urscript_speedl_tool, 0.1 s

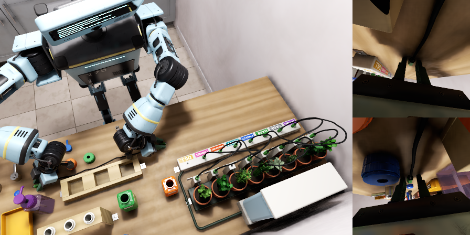R -549 957 198, -55 74 -39, 58 0 -82, 27. L -50 957 382, 63 74 23, -35 0 94, 23. Base. Camera 1833, 2 88 48, 100 -2 0

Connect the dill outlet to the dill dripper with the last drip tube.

speedl(in_tool([0.002, 0.003, 0.003, 0.02, -0.01, -0.02]), a=5) # right
rq_move(254) # right
speedl(in_tool([0.001, 0.000, 0.007, 0.00, -0.03, -0.01]), a=5) # left
rq_move(254) # left
set_base([0.000, 0.000, 0.00])
